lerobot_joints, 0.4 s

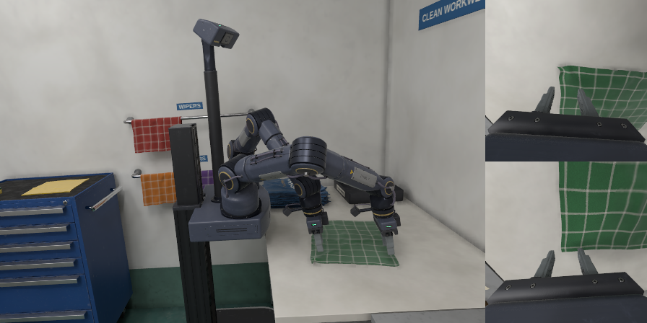R joints 44 58 46 88 -72 53 37, 554 -309 870, 18 4 -98, 11 99 6, 45. L joints -74 80 -20 70 2 47 53, 334 -267 871, 18 5 -98, 19 98 8, 45. Torso joints 578. Base. Camera 119 -1312 1420, -3 97 -22, 100 2 -7
{"right_j1.pos": 43.6, "right_j2.pos": 57.7, "right_j3.pos": 46.0, "right_j4.pos": 87.8, "right_j5.pos": -72.5, "right_j6.pos": 53.2, "right_j7.pos": 36.8, "right_grip.pos": 41, "left_j1.pos": -73.6, "left_j2.pos": 80.4, "left_j3.pos": -19.9, "left_j4.pos": 70.3, "left_j5.pos": 1.6, "left_j6.pos": 47.1, "left_j7.pos": 52.9, "left_grip.pos": 41, "t1.pos": 578.2, "forward.pos": 0.0, "left.pos": 0.0, "turn_left.pos": 0.0}

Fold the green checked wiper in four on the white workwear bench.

{"right_j1.pos": 43.3, "right_j2.pos": 58.0, "right_j3.pos": 45.3, "right_j4.pos": 87.8, "right_j5.pos": -73.0, "right_j6.pos": 52.3, "right_j7.pos": 39.2, "right_grip.pos": 41, "left_j1.pos": -74.3, "left_j2.pos": 81.7, "left_j3.pos": -20.1, "left_j4.pos": 69.1, "left_j5.pos": 2.3, "left_j6.pos": 46.8, "left_j7.pos": 55.2, "left_grip.pos": 41, "t1.pos": 578.2, "forward.pos": -0.2, "left.pos": 0.1, "turn_left.pos": 0.0}
